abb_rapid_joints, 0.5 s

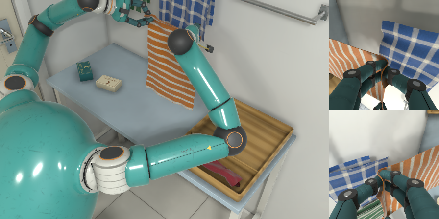R joints 111 64 -25 114 -117 88 54, 600 -115 376, 82 36 -45, -48 0 -88, 0, tips 0 -8 146, 12 1 146, -12 1 147. L joints 120 70 -39 114 -113 79 59, 598 97 382, 82 -38 -44, 47 0 88, 0, tips 0 4 146, 12 -5 148, -12 -5 147. Torso joints 309. Base. Camera -224 -683 966, 56 47 -68, 65 -76 1
T_ROB_R: MoveAbsJ [111.2,64.0,-25.5,114.1,-116.6,87.6,54.2], vmax, fine, tool0;
T_ROB_R: g_MoveTo 0.0;
T_ROB_R: Set_thumb [0.0,-8.4,145.9];
T_ROB_R: Set_index [11.5,1.0,145.5];
T_ROB_R: Set_middle [-11.5,1.4,147.4];
T_ROB_L: MoveAbsJ [119.9,69.7,-38.8,114.1,-112.8,78.7,59.2], vmax, fine, tool0;
T_ROB_L: g_MoveTo 0.0;
T_ROB_L: Set_thumb [0.0,3.7,146.1];
T_ROB_L: Set_index [11.5,-4.7,147.5];
T_ROB_L: Set_middle [-11.5,-5.5,147.1];
Set_torso [309.1];
Set_base [0.0,0.0,0.0];

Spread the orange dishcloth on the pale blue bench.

T_ROB_R: MoveAbsJ [109.0,60.9,-28.3,104.7,-120.8,80.5,47.4], vmax, fine, tool0;
T_ROB_R: Set_thumb [0.0,9.3,136.8];
T_ROB_R: Set_index [11.5,-10.1,139.8];
T_ROB_R: Set_middle [-11.5,-12.4,139.3];
T_ROB_L: MoveAbsJ [116.9,65.8,-41.1,104.4,-116.8,72.4,52.5], vmax, fine, tool0;
T_ROB_L: Set_thumb [0.0,-14.8,135.9];
T_ROB_L: Set_index [11.5,11.0,140.0];
T_ROB_L: Set_middle [-11.5,7.7,140.8];
